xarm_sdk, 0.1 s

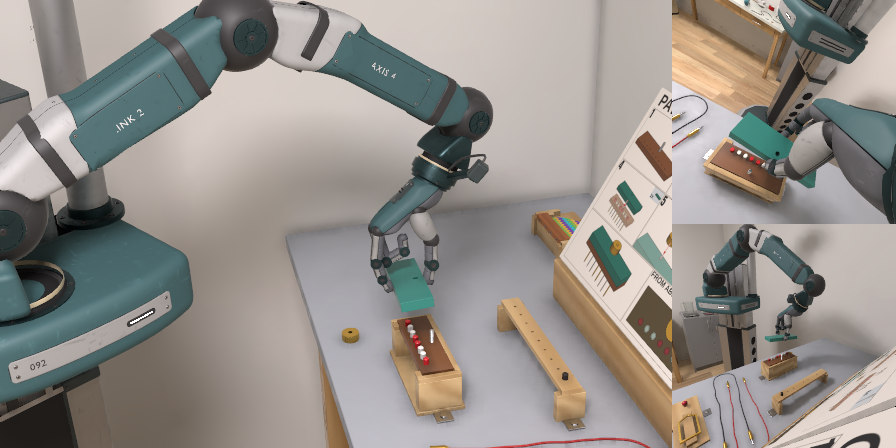R 229 475 157, 25 -8 -97, -59 -80 -8, 25, tips 15 19 124, 15 73 125, 6 44 63. Base. Camera 1064 -379 837, -67 59 -44, 68 73 -6
arm.set_servo_cartesian([229.4, 474.6, 156.9, -175.0, -14.2, -37.8])
arm.set_gripper_position(218)
arm.move_thumb(14.8, 19.0, 124.0)
arm.move_index(14.6, 72.9, 125.3)
arm.move_middle(6.4, 44.3, 63.2)
base.move(0.0, 0.0, 0.0)

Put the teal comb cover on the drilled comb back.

arm.set_servo_cartesian([239.8, 463.8, 142.5, -179.9, -11.3, -32.7])
arm.set_gripper_position(83)
arm.move_thumb(16.2, 30.3, 122.2)
arm.move_index(16.0, 61.0, 123.2)
arm.move_middle(6.4, 44.3, 63.1)
base.move(-0.2, 0.0, 0.0)
